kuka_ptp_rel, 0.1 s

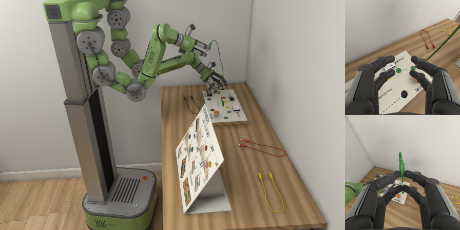R joints -13 11 32 116 58 -122 126, 579 -9 458, 75 46 -48, 52 -86 0, 6, tips 18 -11 146, 18 11 146, -18 5 145, -18 -6 145. L joints 4 -4 28 84 46 -71 79, 660 140 184, 75 -33 -58, -41 -91 0, 34, tips 18 25 146, 18 -25 146, -18 -25 146, -18 25 147. Torso joints 784. Base. Camera 688 -1484 980, -17 84 -51, 98 17 -5

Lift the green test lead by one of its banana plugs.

R: PTP_REL {A1 -0.69, A2 4.66, A3 -1.30, A4 -5.19, A5 -1.52, A6 2.64, A7 -2.07}
R: GRIP(0.0)
L: PTP_REL {A1 0.01, A2 -0.08, A3 0.03, A4 0.08, A5 0.01, A6 -0.02, A7 0.01}
L: GRIP(34.1)
